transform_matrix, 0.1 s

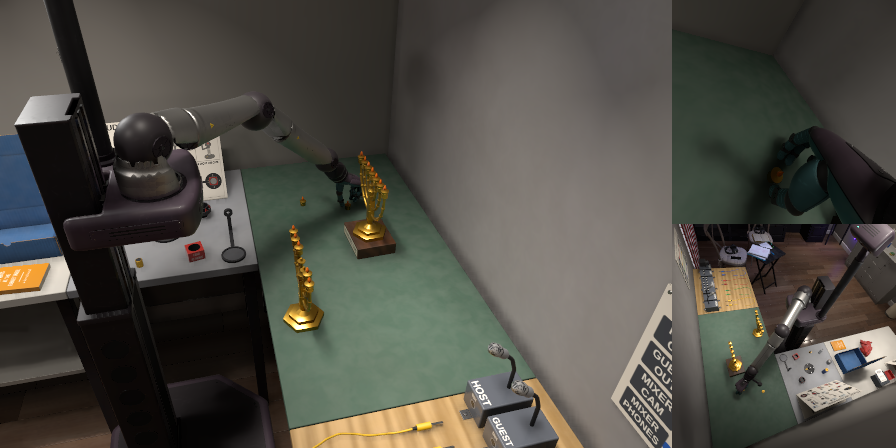R 624 441 35, 0 0 -100, 87 50 0, 36, tips 15 21 124, 24 72 125, 6 72 125, -10 40 66, -21 39 60. Base. Camera 205 -1036 1024, 20 79 -58, 97 -24 0
matrix: -0.496 0.868 0.003 0.624 0.868 0.496 -0.003 0.441 -0.004 0.001 -1.000 0.035; gripper: 0.036; thumb: 0.015 0.021 0.124; index: 0.024 0.072 0.125; middle: 0.006 0.072 0.125; ring: -0.010 0.040 0.066; little: -0.021 0.039 0.060
base: 0.000 0.000 0.000

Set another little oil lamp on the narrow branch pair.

matrix: -0.496 0.868 0.005 0.624 0.868 0.496 -0.002 0.440 -0.004 0.004 -1.000 0.018
